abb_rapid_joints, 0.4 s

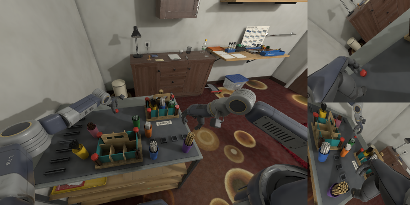R joints 83 82 -80 119 90 -65 -5, 408 -244 210, 0 0 -100, 78 62 0, 42, tips 15 18 124, 24 75 125, 6 76 125, -10 40 66, -21 40 59. L joints 22 79 -94 48 63 -48 37, 714 172 80, 0 0 -100, -100 1 0, 44, tips 15 -17 124, 24 -76 125, 6 -76 125, -10 -40 66, -22 -39 59. Torso joints 599. Base. Camera 116 -14 647, 73 -12 -67, -16 -99 0
T_ROB_R: MoveAbsJ [83.4,81.7,-80.3,118.5,90.0,-65.5,-5.0], vmax, fine, tool0;
T_ROB_R: g_MoveTo 42.0;
T_ROB_R: Set_thumb [14.9,18.5,124.3];
T_ROB_R: Set_index [23.9,75.2,125.2];
T_ROB_R: Set_middle [6.4,75.7,124.9];
T_ROB_R: Set_ring [-9.7,40.4,65.9];
T_ROB_R: Set_little [-21.1,39.5,59.1];
T_ROB_L: MoveAbsJ [22.3,78.7,-94.3,48.5,62.6,-47.7,36.9], vmax, fine, tool0;
T_ROB_L: g_MoveTo 43.8;
T_ROB_L: Set_thumb [14.9,-17.2,124.2];
T_ROB_L: Set_index [23.9,-75.9,125.5];
T_ROB_L: Set_middle [6.2,-76.0,125.1];
T_ROB_L: Set_ring [-9.9,-40.4,65.7];
T_ROB_L: Set_little [-21.6,-39.3,59.1];
Set_torso [599.0];
Set_base [0.0,0.0,0.0];

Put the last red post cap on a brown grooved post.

T_ROB_R: MoveAbsJ [83.5,81.7,-80.3,118.7,90.1,-65.5,-4.9], vmax, fine, tool0;
T_ROB_R: Set_thumb [14.9,18.2,124.3];
T_ROB_R: Set_middle [6.3,75.8,124.9];
T_ROB_R: Set_ring [-9.7,40.4,66.0];
T_ROB_R: Set_little [-20.9,39.5,59.1];
T_ROB_L: MoveAbsJ [12.1,75.6,-88.8,25.8,69.4,-41.8,21.4], vmax, fine, tool0;
T_ROB_L: Set_thumb [15.0,-17.1,124.2];
T_ROB_L: Set_index [23.8,-75.8,125.4];
T_ROB_L: Set_ring [-10.0,-40.4,65.3];
T_ROB_L: Set_little [-21.4,-39.3,59.1];
Set_base [0.0,-0.1,0.0];
